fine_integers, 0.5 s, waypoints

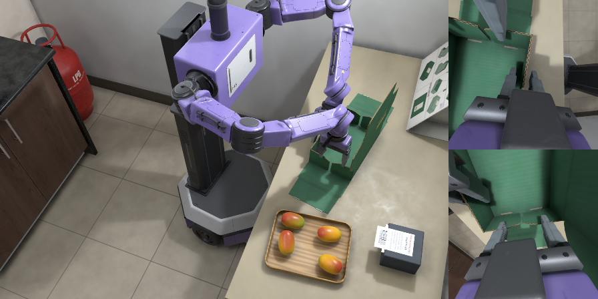R 530 -67 887, 2 1 -100, 100 -4 2, 73. L 447 5 849, -2 -51 -86, -100 6 -1, 30. Base. Camera 786 -1059 2251, -36 49 -79, 86 51 -7
52955,-6709,88663,22561,21709,333,7319,44668,543,84931,18546,-19836,5148,3020,0,0,0

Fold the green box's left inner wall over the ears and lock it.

52678,-6782,87547,22841,21542,206,7387,46037,4565,91592,20582,-18657,4518,3007,-1,0,3
